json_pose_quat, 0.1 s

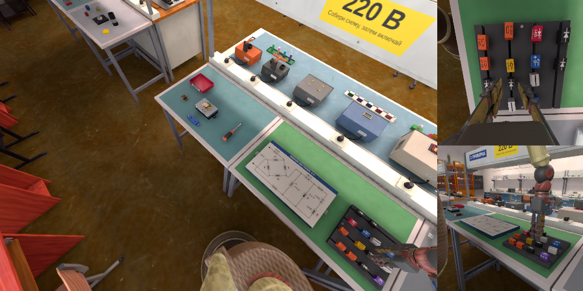R 566 -217 90, -1 0 -100, 99 16 -1, 40. Base. Camera 16 240 1055, 26 38 -89, 82 -57 0
{"arm": {"position": [0.566, -0.217, 0.090], "rotation": [0.004, -0.647, -0.763, 0.002], "gripper": 0.040}, "base": [0.000, 0.000, 0.000]}

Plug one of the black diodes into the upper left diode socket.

{"arm": {"position": [0.567, -0.220, 0.086]}}
